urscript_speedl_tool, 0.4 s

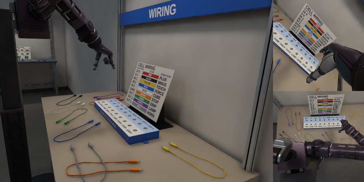R -148 132 946, 0 100 0, 84 0 55, 61, tips 13 -11 103, 13 89 104, 5 37 63, -9 33 56, -18 32 50. Base. Camera 481, 1 25 97, 100 -3 0

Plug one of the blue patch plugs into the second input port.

speedl(in_tool([-0.001, 0.002, 0.001, 0.00, 0.00, 0.00]), a=5)
rq_move(63)
set_thumb([0.000, 0.000, 0.000])
set_index([0.000, 0.000, 0.000])
set_middle([0.000, 0.000, 0.000])
set_ring([0.000, 0.000, 0.000])
set_little([0.000, 0.000, 0.000])
set_base([0.120, 0.163, -0.203])
